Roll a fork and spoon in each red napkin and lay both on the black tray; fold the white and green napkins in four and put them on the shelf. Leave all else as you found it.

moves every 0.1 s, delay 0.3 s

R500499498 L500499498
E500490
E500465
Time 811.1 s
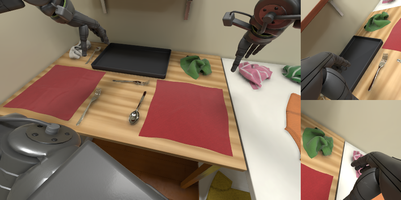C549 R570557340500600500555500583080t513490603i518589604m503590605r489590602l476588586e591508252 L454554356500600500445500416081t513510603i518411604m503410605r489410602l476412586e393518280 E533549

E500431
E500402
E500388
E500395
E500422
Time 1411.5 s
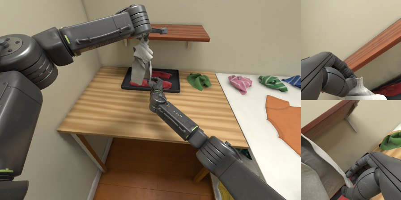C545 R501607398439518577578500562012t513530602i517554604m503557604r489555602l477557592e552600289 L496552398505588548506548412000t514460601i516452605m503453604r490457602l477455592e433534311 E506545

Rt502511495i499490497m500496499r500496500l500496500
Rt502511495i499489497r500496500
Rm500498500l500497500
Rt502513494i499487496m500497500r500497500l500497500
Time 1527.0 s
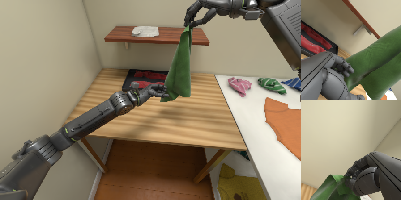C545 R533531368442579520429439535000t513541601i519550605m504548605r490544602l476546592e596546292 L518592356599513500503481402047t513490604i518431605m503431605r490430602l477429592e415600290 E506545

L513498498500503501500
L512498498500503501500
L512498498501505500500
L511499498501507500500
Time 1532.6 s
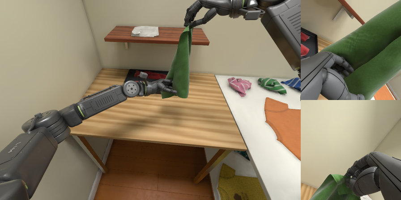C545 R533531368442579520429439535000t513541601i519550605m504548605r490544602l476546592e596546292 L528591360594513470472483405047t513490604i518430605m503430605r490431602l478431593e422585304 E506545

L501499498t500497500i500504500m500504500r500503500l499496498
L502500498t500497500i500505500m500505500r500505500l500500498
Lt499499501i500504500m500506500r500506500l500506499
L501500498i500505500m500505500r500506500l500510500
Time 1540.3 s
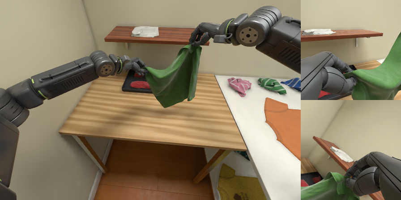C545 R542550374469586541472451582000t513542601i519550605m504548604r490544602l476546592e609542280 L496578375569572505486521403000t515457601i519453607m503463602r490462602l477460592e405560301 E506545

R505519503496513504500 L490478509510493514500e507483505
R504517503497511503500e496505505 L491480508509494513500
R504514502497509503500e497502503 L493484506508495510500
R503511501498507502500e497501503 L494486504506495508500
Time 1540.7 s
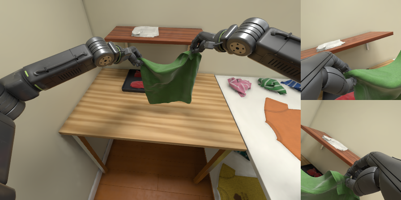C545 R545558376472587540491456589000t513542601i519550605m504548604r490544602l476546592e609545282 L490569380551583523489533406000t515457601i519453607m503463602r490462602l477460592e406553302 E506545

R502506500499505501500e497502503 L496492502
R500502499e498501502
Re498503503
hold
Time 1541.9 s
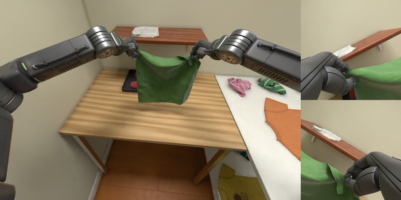C545 R546564377474588541503459591000t514542601i519550605m504548604r490544602l476546592e608546283 L487564384538586534491540409000t515457601i519453607m503463602r490462602l477460592e407549303 E506545

hold
hold
hold
hold
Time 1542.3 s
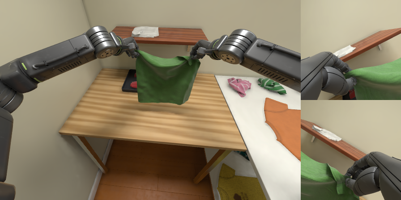C545 R546564377474588541503459591000t514542601i519550605m504548604r490544602l476546592e608546283 L487564384538586534491540409000t515457601i519453607m503463602r490462602l477460592e407549303 E506545

hold
hold
hold
hold
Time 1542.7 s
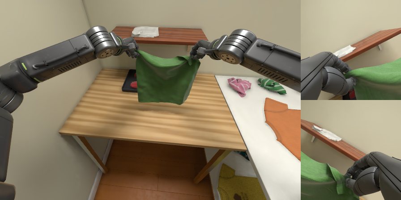C545 R546564377474588541503459591000t514542601i519550605m504548604r490544602l476546592e608546283 L487564384538586534491540409000t515457601i519453607m503463602r490462602l477460592e407549303 E506545

hold
R500503500499500503500 L502496500501500501500
R500507502497501506500 L505492501502499502500
R500512505496502509500 L508487503503499503500
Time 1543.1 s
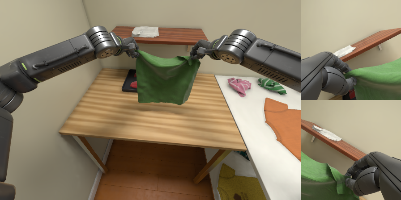C545 R546564377474588541503459591000t514542601i519550605m504548604r490544602l476546592e608546283 L487564384538586534491540409000t515457601i519453607m503463602r490462602l477460592e407549303 E506545

R500514507496502510500 L510484505503498504500
R500517508496503512500 L511482506504498504500
R500518509496503514500 L511481506504498505500
R499519509496504515500 L512479506505497505500
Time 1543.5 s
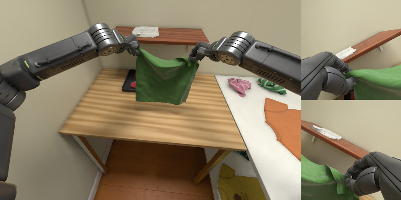C545 R546567379467587538508463593000t514542601i519550605m504548604r490544602l476546592e607549283 L489560385535586537490542410000t515457601i519453607m503463602r490462602l477460592e410548305 E506545

R499520509496504516500 L512478506505497505500
R498521509497504516500e495513505 L513479506504497504500
R498520508497505516500e495515504 L512480506504498504500
R498517507498505516500e496514503 L512482505504498504500
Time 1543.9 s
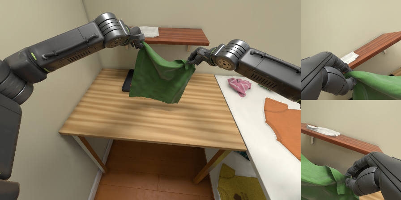C545 R545574383454582535518470594000t514542601i519550605m504548604r490544602l476546592e606554284 L493554388529586542491546412000t515457601i519453607m503463602r490462602l477460592e416544307 E506545

R497515505498505516500e496517502 L511482504504498504500
R495514504498505515500 L510484503503497504500
R492513503498505515500 L509484502503497503500
R489512503499506516500 L510485502503498503500
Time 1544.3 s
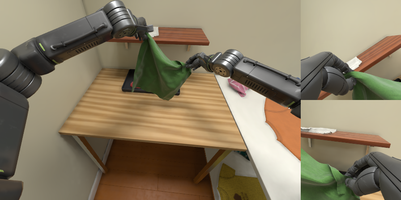C545 R544580386441573535528478593000t514542601i519550605m504548604r490544602l476546592e605558285 L497547390524585546490550414000t514457601i519453607m503463602r490462602l477460592e422540309 E506545

R486512503499506517500 L509486502503498503500
R483512503500507518500 L509486502502498503500
R482512503500507518500i498484494 L509486502502498503500
R481511502501507517500 L509487502502498502500
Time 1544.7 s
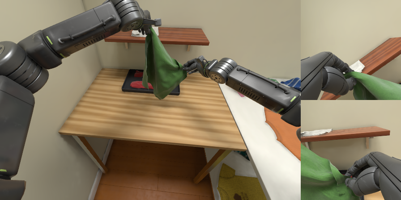C545 R540584387430561538538486592000t514542601i519550605m504548605r490544602l476546592e603566286 L500542392519585550491552415000t515457601i519453607m503463602r490462602l477460592e427537311 E506545

R481510502501507516500 L509488501502498502500
R482509502501507514500t502518490m500493497 L508489500502498502500
R484507501501506512500 L506491500502499502500
R489505501501504509500 L504493500e509493500
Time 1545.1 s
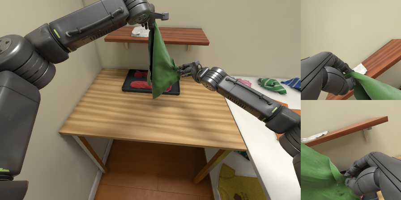C545 R534588389423545544547495588000t514542601i521550605m504548605r490544602l476546592e599576286 L503537393515584552491553416000t515457601i519453607m503463602r490462602l477460592e432534311 E506545

R492503500501503506500t502516491i496486494r500499500l500499500 L502495500501500501500
R495501499t502512494i496488495m501494498 L501497499
Rt502510495i497489496m501495498
Rt502505498i499491497m500497499r500501500l500502500
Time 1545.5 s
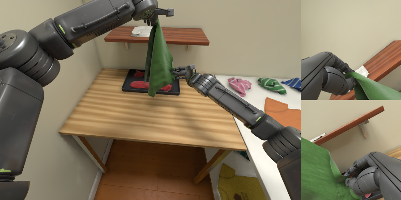C545 R530590390420535549552500585000t513542601i520550605m503548605r490544602l476546592e594583286 L505535394513584553491554417000t515457601i519453607m503463602r490462602l477460592e435532311 E506545

Rt501495502i499496499m500499500r500505500l500504500
Rt500488503i499499499m500501500r500506500l500506500
Rt500487504i499499500m500501500r500505500l500505500
Rt500488503
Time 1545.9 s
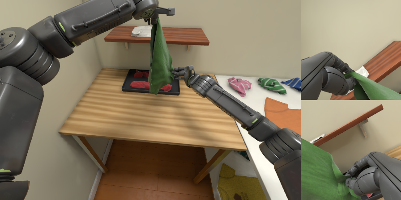C545 R529590390420535550553500585000t512542601i519550606m503548605r490544602l476546592e593584286 L505535394513584553491555417000t515457601i519453607m503463602r490462602l477460592e435531311 E506545

Rt500494501i500502500m500503500r500503500l501503500
Rt500495500i500504500m500505500r500505500l501505500
hold
hold
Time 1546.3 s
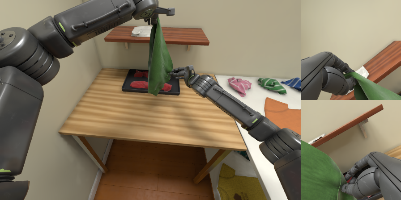C545 R529590390420535550553500585008t512528605i518550606m503549605r490550602l476551592e593584286 L505535394513584553491555417000t515457601i519453607m503463602r490462602l477460592e435531311 E506545

hold
hold
Rt500499500i500502500m500501500r500501500l500501500
R499499499500500501500t500496500i500505500m500504500r500504500l500504500
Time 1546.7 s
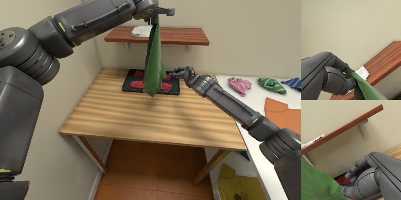C545 R529590390420535550553500585016t512525605i518553606m503554605r490554602l477556592e593584286 L505535394513584553491555417000t515457601i519453607m503463602r490462602l477460592e435531311 E506545

hold
hold
hold
hold
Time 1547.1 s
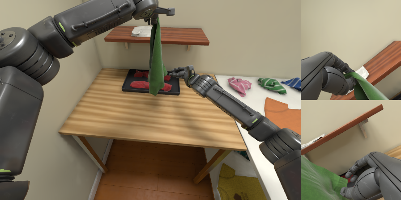C545 R529590390420534550553501585021t512523605i518556606m503556605r490556602l477558592e593584286 L505535394513584553491555417000t515457601i519453607m503463602r490462602l477460592e435531311 E506545

Rt500499500i500501500m500501500r500501500l500501500
Rt500495500i500504500m500505500r500505500l500505500
hold
hold
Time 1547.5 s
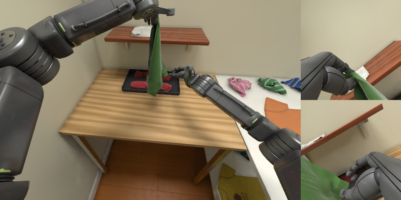C545 R529590390420534550553501585025t512521605i518559606m503558605r490558602l477560592e593585286 L505535394513584553491555417000t515457601i519453607m503463602r490462602l477460592e435531311 E506545

hold
hold
hold
hold
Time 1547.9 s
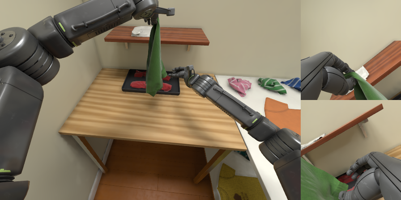C545 R529590390420534550553501585033t512516605i518562606m503563605r490563602l477565592e593585286 L505535394513584553491555417000t515457601i519453607m503463602r490462602l477460592e435531311 E506545

Rt501499500i500501500m500501500r500501500l500501500
Rt501496500i500504500m500504500r500504500l500504500
hold
hold
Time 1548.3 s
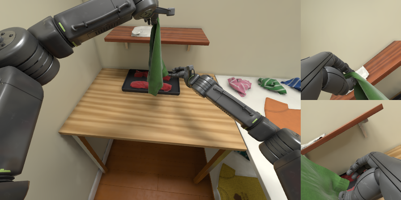C545 R529590390420534550553501585034t512516605i518562606m503563605r490563602l477565592e593585286 L505535394513584553491555417000t515457601i519453607m503463602r490462602l477460592e435531311 E506545

hold
hold
Rt500498500i500502500m500501500r500501500l500502500
Rt500497500i500503500m500503500r500503500l500503500
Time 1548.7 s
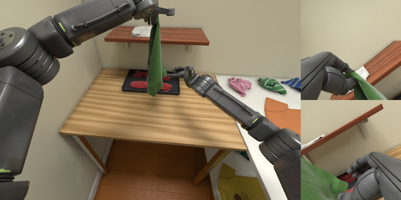C545 R529590390420534550553501585041t513513605i518566606m503567605r490567602l477568592e593585286 L505535394513584553491555417000t515457601i519453607m503463602r490462602l477460592e435531311 E506545

hold
hold
Rt500498500i500502500m500502500r500502500l500501500
Rl500501500
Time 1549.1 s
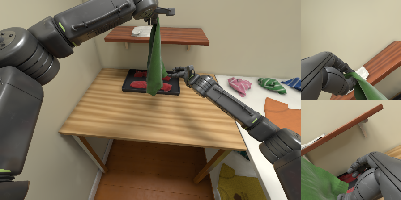C545 R529590390420534550553501585046t513510605i518568606m503569605r490569602l477571592e593585286 L505535394513584553491555417000t515457601i519453607m503463602r490462602l477460592e435531311 E506545

R500500498l500501500
R503502493
R506506487501499500500
R512512478e516507484 L500499498
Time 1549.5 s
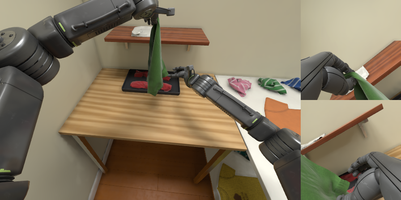C545 R529590390420534550553501585049t513509605i518570606m503570605r490571602l477572592e593585286 L505535394513584553491555417000t515457601i519453607m503463602r490462602l477460592e435531311 E506545

R516516471501498501500
R519519466501498502500
R519520464501498502500
R517518468501498502500
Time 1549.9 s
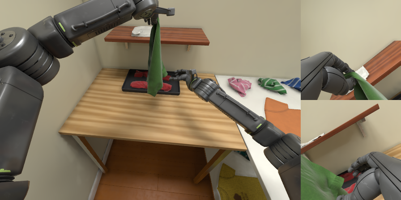C545 R532593385420534549552500585049t513508605i518570606m503571605r490571602l477573592e596586283 L505535394513584553491555417000t515457601i519453607m503463602r490462602l477460592e435531311 E506545

R513515474
R508509484
R503504492
hold
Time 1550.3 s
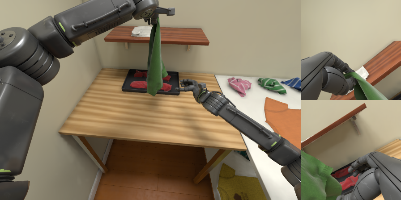C545 R539600373418531548550501586049t513508605i518570606m503571605r490571602l477573592e605592270 L505535394513584553491555417000t515457601i519453607m503463602r490462602l477460592e435531311 E506545

hold
hold
hold
hold
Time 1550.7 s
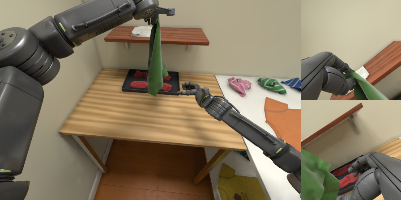C545 R540601371418531548550501587049t513508605i518570606m503571605r490571602l477573592e606592268 L505535394513584553491555417000t515457601i519453607m503463602r490462602l477460592e435531311 E506545

hold
hold
hold
hold
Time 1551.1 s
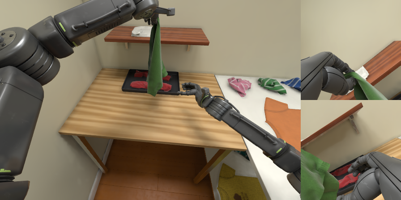C545 R540601371418531547550501587049t513508605i518570606m503571605r490571602l477573592e606592268 L505535394513584553491555417000t515457601i519453607m503463602r490462602l477460592e435531311 E506545

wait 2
R498498504500497499500
R497495510500495499500r500499500l500499500
R496492517500492499500t500505500i500498500m500498500
R495491521499490498500t500501500i500499500m500499500
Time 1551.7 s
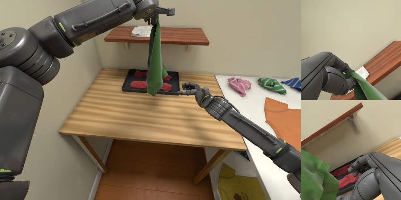C545 R540601371418531547550501587049t513508605i518570606m503571605r490571602l477573592e606592268 L505535394513584553491555417000t515457601i519453607m503463602r490462602l477460592e435531311 E506545

R494490524499489498500t500508499i500496499m501497499
R494489525499488497500t500499500i500499500m500499500r500499500l500499500
R493489525499489497500
R495489525500490497500t500497500m500499500r500498500l500499500
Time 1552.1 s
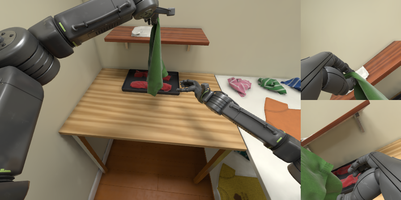C545 R538600376414532540543501590046t513511605i518569606m503570605r490570602l477572592e606585274 L505535394513584553491555417000t515457601i519453607m503463602r490462602l477460592e435531311 E506545

R497490524500491497500m500499500l500499500
R498491523500492496500r500498500l500498500
R497491522499492496500t500507500i500496500m500498500
R495492521499491496500t500502500i500498500r500498500e456483522
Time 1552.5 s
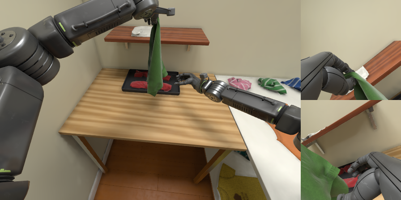C545 R535596386410534526528500596045t513511605i518568606m503568605r490569602l477570592e599558290 L505535394512584554491555417000t515457601i519453607m503463602r490462602l477460592e435531311 E506545

R493493519499492496500t500506500i500497500m500498500e460499520
R492495517499493497500t500499500i500500499m500499500l500499500e465510515
R490497513499495497500
R489498509500496498500
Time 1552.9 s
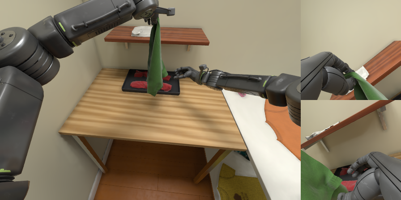C545 R535594393409537518519500598039t513514605i518566606m503567605r490567602l477569592e588548297 L505535394513584553491555417000t515457601i519453607m503463602r490462602l477460592e435531311 E506545

R487500504500498499500
R486501501i500500501
R485504499e490512503 Le503501501
R483506499e490515503 Le503501501
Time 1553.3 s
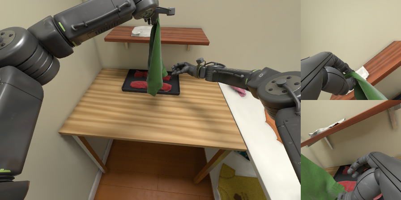C545 R531592399409541510511500599039t513514605i518566605m503566605r490566602l477568592e578550301 L505535394513584553491555417000t515457601i519453607m503463602r490462602l477460592e435531311 E506545

R483508500e488515503
R483508500e487515503
R486507499e489514503
R488505498
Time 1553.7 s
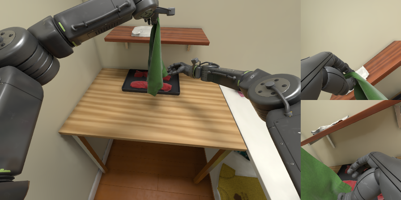C545 R526594400409541509510500599040t513513605i518566606m503566605r490566602l477568592e574554302 L505535394513584553491555417000t515457601i519453607m503463602r490462602l477460592e435531311 E506545

R493503498
hold
hold
hold
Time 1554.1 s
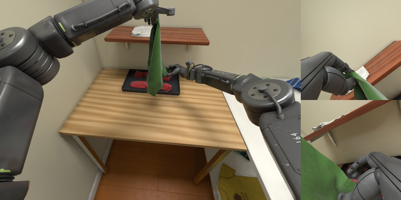C545 R521597400409541509510500599040t513513605i518566606m503566605r490566602l477568592e571557303 L505535394513584553491555417000t515457601i519453607m503463602r490462602l477460592e435532311 E506545

hold
hold
R500498497
R500498496
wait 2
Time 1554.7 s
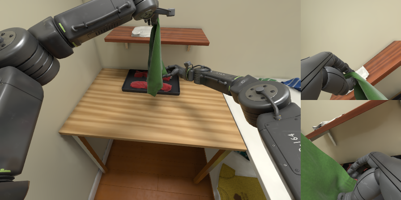C545 R520597400409541510510500599040t513513605i518566606m503566605r490566602l477568592e571558303 L505535394513584553491555417000t515457601i519453607m503463602r490462602l477460592e435532311 E506545

R500499497
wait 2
Rt500501500i500498500m500499500r500498500l500499500
hold
Rr500497500l500497500
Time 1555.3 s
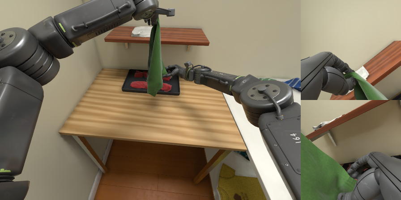C545 R521597400409541510511500599039t513514605i518565606m503565605r490565602l477567592e572557303 L505535394513584553491555417000t515457601i519453607m503463602r490462602l477460592e435532311 E506545

Rt500509499i500495499m500498500l500497500
Rt500502500i500498500l500498500
Rt500508499i500494499m500497500l500499500
Rt501514497i500491498m500495499r500497500l500497500
Rt500501500i500498500m500496500
Rt500506499i500496500m500497500r500495500l500495500
R500500497t499493501i500504501m500500501r500499500l500499500
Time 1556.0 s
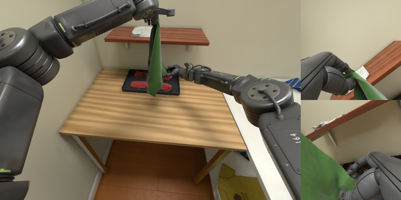C545 R521597400409541510511500599030t513519604i518561605m503563605r490563602l477565592e572557303 L505535394513584553491555417000t515457601i519453607m503463602r490462602l477460592e435532311 E506545

Rt500496501i500501500m500499500r500496500l500496500
Rt500503500i500498500m500498500r500494500l500494500
Rt500500501i500499500r500498500l500498500
R499499497t500503500i500496500m500495500r500497500l500497500
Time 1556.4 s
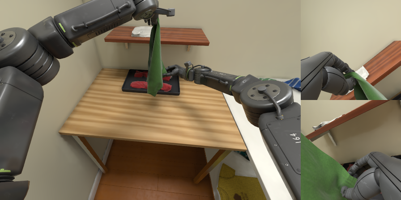C545 R521597400409541510510500599019t513525603i518556605m503559605r490559602l477560592e572557303 L505535394513584553491555417000t515457601i519453607m503463602r490462602l477460592e435532311 E506545

Rt500503500i500498500m500498500r500497500l500497500
Rt501514496i500493498m500496499r500496500l500496500
Rt500501500i500501500m500499500r500498500l500499500
Rt501507498i500496499m500497499r500496500l500497500
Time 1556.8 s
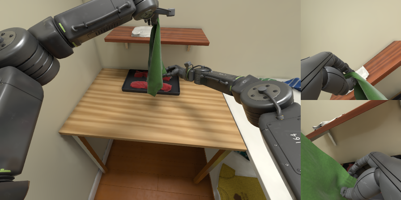C545 R520597400409541509510500599018t513524604i518555605m503555605r490555602l476556592e572557303 L505535394513584553491555417000t515457601i519453607m503463602r490462602l477460592e435532311 E506545

R500499497t499495502i500502501m500499500r500499500l500499500
Rt499498501i500498501m500497500
Rt500503499i500499500m500499500r500499500l501498500
Rt502517493i499492497m500495498r500497500l501497500
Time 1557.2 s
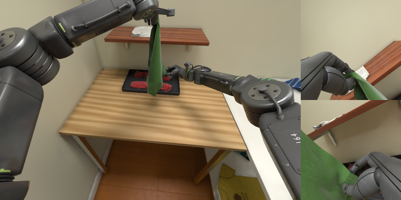C545 R520597400409541510510500599009t513530603i518552604m503553605r490551602l476553592e572557303 L505535394513584553491555417000t515457601i519453607m503463602r490462602l477460592e435532311 E506545

Rt500501500i500499500m500501500r500499500l500499500
Rt501506498i500496499m500498500r500497500l500498500
Rt502513494i500491497m500497499
Rt503520490i499488495m500494498l500498500
